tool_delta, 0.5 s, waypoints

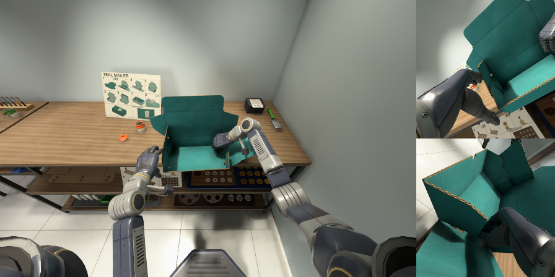R 61 579 491, -4 97 23, -100 -3 -1, 0, tips 17 44 124, 18 56 125, 3 52 124, -13 47 120, -27 54 109. L -209 497 355, -2 82 58, 3 58 -82, 96, tips 15 10 124, 20 -104 125, 4 -103 125, -12 -104 121, -28 -102 103. Base. Head 0 45. Camera 597, 0 70 71, 100 0 0

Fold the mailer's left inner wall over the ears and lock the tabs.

R508496528503503499500t502530484i502482492m501495497r500499500l500500500 L520479513488503505500t500500500i503501501m500500499r500500500l500500500 B500500500
